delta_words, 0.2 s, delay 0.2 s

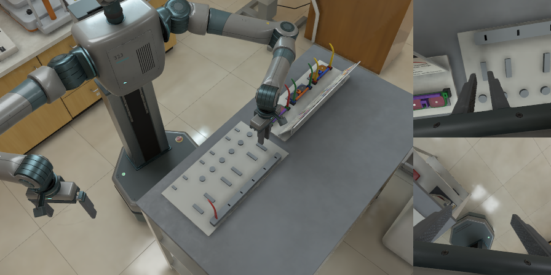R -490 1050 479, 0 100 0, -100 0 6, 128. L 148 1250 872, 0 100 0, -69 0 -72, 24. Base. Camera 1316, -5 81 58, 100 7 0

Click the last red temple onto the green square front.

R right 0 tipaway 0 L left 82 up 1 near 90 tipaway 0 B500500500
